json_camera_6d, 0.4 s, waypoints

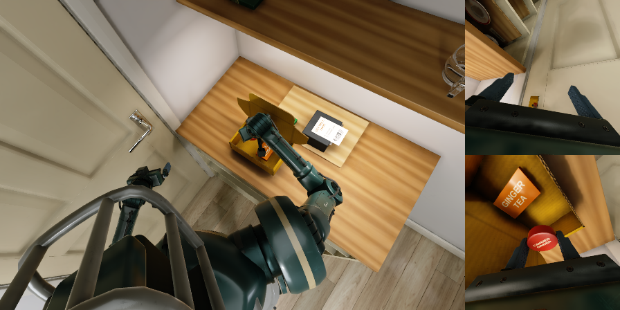R 77 -87 934, -2 2 100, -90 43 -3, 55. L -305 57 916, -4 -33 94, -97 25 4, 110. Base. Camera 953, -13 -35 -93
{"right": {"position": [0.077, -0.087, 0.934], "rotation": [0.426, 0.905, -0.008, -0.904, 0.426, -0.029], "gripper": 0.055}, "left": {"position": [-0.305, 0.057, 0.916], "rotation": [0.250, 0.912, 0.325, -0.967, 0.250, 0.045], "gripper": 0.110}, "base": [0.000, 0.000, 0.000]}

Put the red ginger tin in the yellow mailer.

{"right": {"position": [0.079, -0.080, 0.972], "rotation": [0.414, 0.910, -0.008, -0.910, 0.414, -0.024], "gripper": 0.050}, "left": {"position": [-0.305, 0.057, 0.916], "rotation": [0.250, 0.912, 0.325, -0.967, 0.250, 0.044], "gripper": 0.110}, "base": [0.000, 0.000, 0.000]}
